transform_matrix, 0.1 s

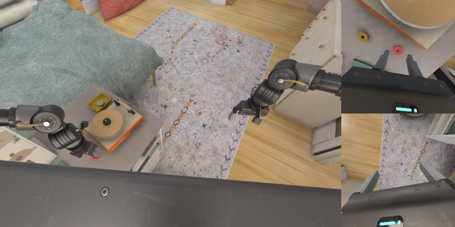R 482 -299 136, 1 -1 -100, 0 100 -1, 110. L 280 412 56, 0 0 -100, -22 -98 0, 48. Base. Camera 116 37 754, 51 2 -86, 8 -100 2
right matrix: -1.000 0.000 0.007 0.482 0.000 1.000 -0.007 -0.299 -0.007 -0.007 -1.000 0.136; gripper: 0.110
left matrix: 0.976 -0.216 0.003 0.280 -0.216 -0.976 0.002 0.412 0.003 -0.003 -1.000 0.056; gripper: 0.048
base: 0.000 0.000 0.000

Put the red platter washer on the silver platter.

left matrix: 0.976 -0.217 0.005 0.275 -0.217 -0.976 0.000 0.413 0.005 -0.001 -1.000 0.035
